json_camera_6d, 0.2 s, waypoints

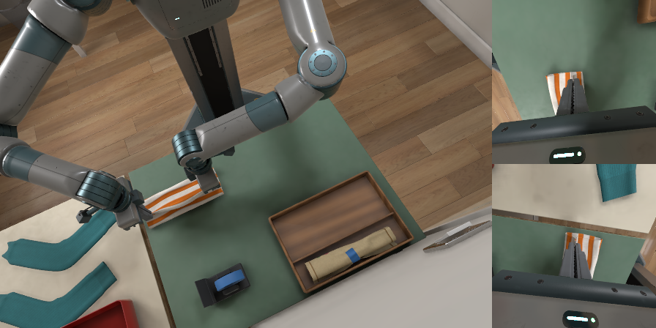R -300 156 911, 11 38 92, -42 -82 39, 3. L -100 63 925, 11 38 92, 42 82 -39, 2. Base. Camera 1702, -11 -38 -92
{"right": {"position": [-0.300, 0.156, 0.911], "rotation": [-0.901, 0.428, -0.065, -0.418, -0.820, 0.392], "gripper": 0.003}, "left": {"position": [-0.100, 0.063, 0.925], "rotation": [0.903, -0.424, 0.068, 0.415, 0.822, -0.390], "gripper": 0.002}, "base": [0.000, 0.000, 0.000]}

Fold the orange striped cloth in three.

{"right": {"position": [-0.316, 0.128, 0.965], "rotation": [-0.901, 0.429, -0.064, -0.418, -0.821, 0.389], "gripper": 0.013}, "left": {"position": [-0.118, 0.036, 0.981], "rotation": [0.903, -0.425, 0.065, 0.416, 0.823, -0.387], "gripper": 0.012}, "base": [0.001, 0.000, 0.000]}
